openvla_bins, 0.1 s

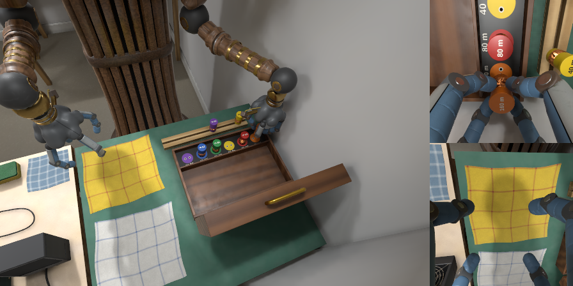R -432 9 778, 4 44 90, 91 35 -21, 111, tips 0 -65 179, 65 0 179, 0 66 179, -65 0 179. L 189 -60 993, -11 49 87, -91 -40 11, 25, tips 0 22 178, 22 -1 178, 0 -23 178, -23 0 178. Camera 922, 9 -49 -87

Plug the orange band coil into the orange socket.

128 128 128 128 128 128 146 128 128 128 128 128 128 128 128 128 128 128 128 128 128 128 128 128 129 14 128 128 128 128 128 128 128 128 128 128 128 128
